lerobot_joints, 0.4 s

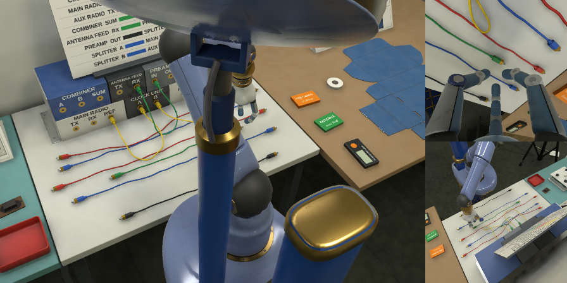R joints -14 42 -58 112 44 49 22, 428 -229 72, 0 -6 -100, 2 -100 6, 25, tips 0 -21 147, 18 11 146, -18 10 147. Torso joints 505. Base. Camera -390 350 1024, 59 -34 -73, -49 -87 2
{"j1.pos": -13.8, "j2.pos": 42.3, "j3.pos": -57.6, "j4.pos": 111.8, "j5.pos": 43.9, "j6.pos": 49.4, "j7.pos": 22.2, "grip.pos": 18, "thumb_x.pos": 0.0, "thumb_y.pos": -20.8, "thumb_z.pos": 146.9, "index_x.pos": 17.6, "index_y.pos": 10.5, "index_z.pos": 146.4, "middle_x.pos": -17.9, "middle_y.pos": 9.8, "middle_z.pos": 146.5, "t1.pos": 504.7, "forward.pos": 0.0, "left.pos": 0.0, "turn_left.pos": 0.0}

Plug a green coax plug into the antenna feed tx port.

{"j1.pos": -12.1, "j2.pos": 43.2, "j3.pos": -57.1, "j4.pos": 111.8, "j5.pos": 45.1, "j6.pos": 50.1, "j7.pos": 23.7, "grip.pos": 18, "thumb_x.pos": 0.0, "thumb_y.pos": -20.1, "thumb_z.pos": 146.1, "index_x.pos": 17.6, "index_y.pos": 10.7, "index_z.pos": 146.4, "middle_x.pos": -17.9, "middle_y.pos": 10.3, "middle_z.pos": 145.9, "t1.pos": 504.7, "forward.pos": 0.1, "left.pos": 0.0, "turn_left.pos": 0.0}
